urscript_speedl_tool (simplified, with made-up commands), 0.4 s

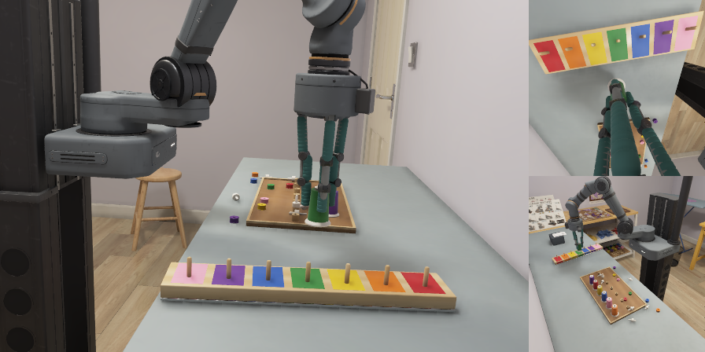R 99 208 774, 0 100 0, -83 0 -56, 30. Base. Camera 335, 1 22 98, 100 -5 0

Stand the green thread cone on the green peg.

speedl(in_tool([0.142, 0.152, 0.023, 0.00, 0.02, 0.28]), a=5)
rq_move(204)
set_base([0.000, 0.000, 0.000])
